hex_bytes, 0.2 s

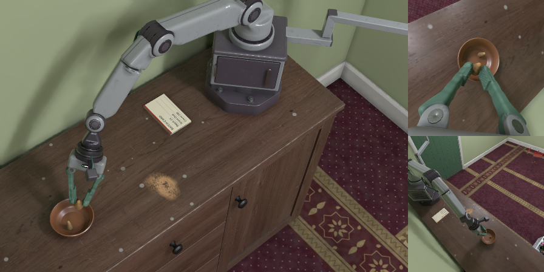R -215 1489 867, -19 85 -50, -98 -14 13, 15. Camera 1565, 5 81 58, 100 -6 0

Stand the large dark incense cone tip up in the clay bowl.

84E87389E87D89B9BAE65
